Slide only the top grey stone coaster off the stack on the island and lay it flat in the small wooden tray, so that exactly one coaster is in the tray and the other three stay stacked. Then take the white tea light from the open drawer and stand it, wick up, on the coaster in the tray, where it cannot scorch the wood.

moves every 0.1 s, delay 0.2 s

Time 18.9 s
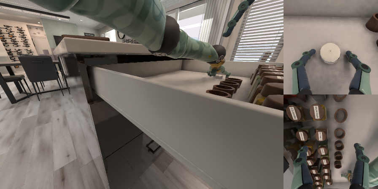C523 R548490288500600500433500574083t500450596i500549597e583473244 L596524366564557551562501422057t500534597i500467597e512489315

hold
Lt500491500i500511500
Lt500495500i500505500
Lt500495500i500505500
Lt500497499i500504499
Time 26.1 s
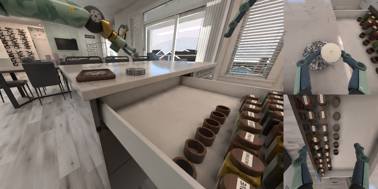C522 R549490289500600500433500574083t500450596i500549597e580473241 L490500354569557545555500416033t500522597i500479597e417470292

L444505493e489517472
L446508494500502500500e492518475
L448511494
L456512494
L468510495500501501500
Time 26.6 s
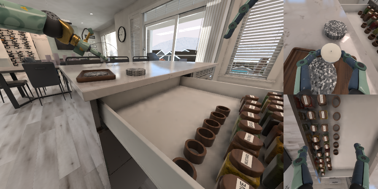C522 R549490289500600500433500574083t500450596i500549597e581474241 L459504351570557542552499414033t500522597i500479597e409477274

L481507497
L492502498
hold
hold
hold
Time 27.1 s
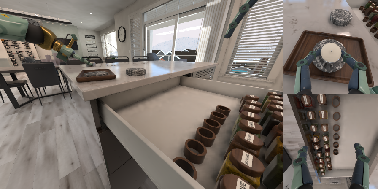C522 R549490289500600500433500574083t500450596i500549597e581474241 L446508350570558541551500414033t500522597i500479597e408482269

hold
hold
hold
L501499500
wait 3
L502505500
L504511503501500500500
L504511503
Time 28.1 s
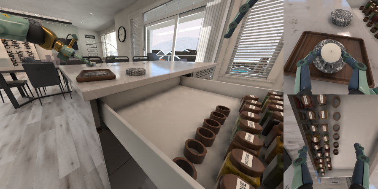C522 R549490289500600500433500574083t500450596i500549597e581474241 L447508350570558541551500414033t500522597i500479597e408481269

L504510502
L504508501
L503505500t500491498i500514496
Lt500497499i500505499
Lt500501500i500499500
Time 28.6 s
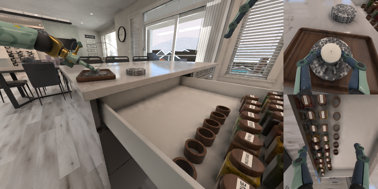C522 R549490289500600500433500574083t500450596i500549597e581474241 L449514352570557542551500414033t500522597i500479597e409483271

L500499499t500503500i500497500
Lt500505500i500495500
Lt500510500i500489500
Lt500508500i500491500
Lt500504500
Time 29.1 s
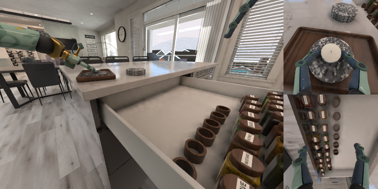C522 R549490289500600500433500574083t500450596i500549597e581474241 L449515352570557542551500414039t500526597i500476597e409484272

Li500498500
hold
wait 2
L496489496t500504500i500497500
L491478493
L486469490t500503500
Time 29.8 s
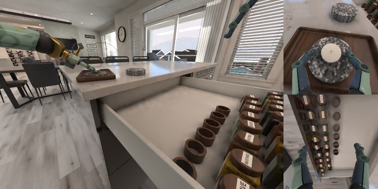C522 R549490289500600500433500574083t500450596i500549597e581474241 L449515352570557542551500414055t500533597i500467597e409484272

L483462489
L482459488
L483460488
L486467490
L490476493
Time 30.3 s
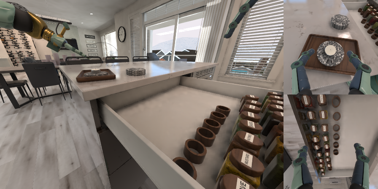C522 R549490289500600500433500574083t500450596i500549597e581474241 L441498348570557542551500414061t500536597i500464597e408478266

L494487495
hold
hold
hold
hold
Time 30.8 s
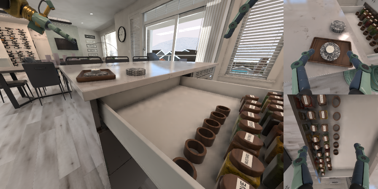C522 R549490290500600500433500574083t500450596i500549597e581474241 L437487345570557542551500414061t500536597i500464597e407475264

hold
hold
hold
hold
hold
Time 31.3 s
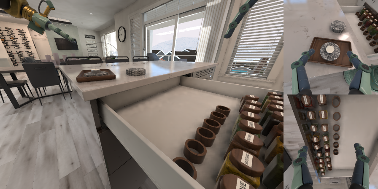C522 R549490289500600500433500574083t500450596i500549597e581474241 L437487345570557542551500414061t500536597i500464597e407475264

hold
hold
hold
hold
hold
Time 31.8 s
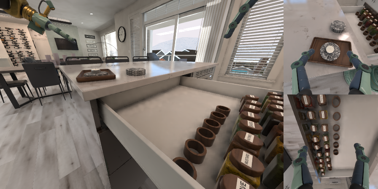C522 R549490289500600500433500574083t500450596i500549597e581474241 L437487345570557542551500414061t500536597i500464597e407475264

done
